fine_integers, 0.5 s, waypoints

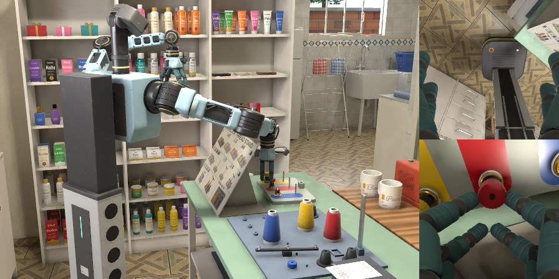R 515 -343 67, 0 0 -100, -84 -54 0, 22, tips 19 -17 130, 19 22 132, -19 9 128, -19 -9 128. L 471 145 418, 0 0 -100, 0 -100 0, 112, tips 19 66 131, 19 -66 131, -19 -66 131, -19 66 131. Base. Camera -1008 -1307 672, 74 62 -24, 64 -77 -1
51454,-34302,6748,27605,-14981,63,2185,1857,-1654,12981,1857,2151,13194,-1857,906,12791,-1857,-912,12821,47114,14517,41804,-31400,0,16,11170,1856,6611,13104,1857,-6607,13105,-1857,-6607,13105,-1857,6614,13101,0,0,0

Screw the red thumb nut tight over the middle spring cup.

51767,-34237,7023,27071,-16090,87,723,1856,-1324,12888,1857,747,12728,-1857,898,12795,-1857,-822,12740,47140,14697,41751,-31405,-2,19,11170,1856,6610,13104,1857,-6607,13105,-1857,-6607,13105,-1857,6614,13101,7,10,7
